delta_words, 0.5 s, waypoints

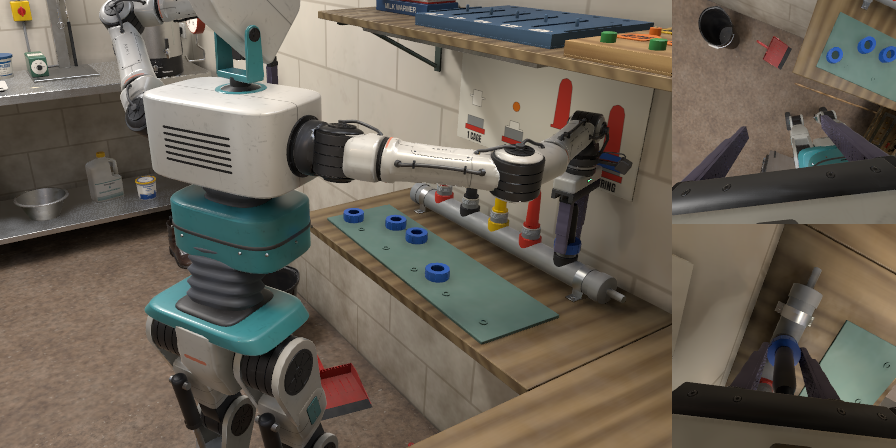R 497 619 1237, 0 100 0, -70 0 -71, 53. L -218 393 1567, 0 100 0, 85 0 -53, 128. Base. Camera 718, 0 42 91, 100 1 0

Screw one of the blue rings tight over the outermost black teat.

R up 1 near 1 cw 4 close 10 L right 0
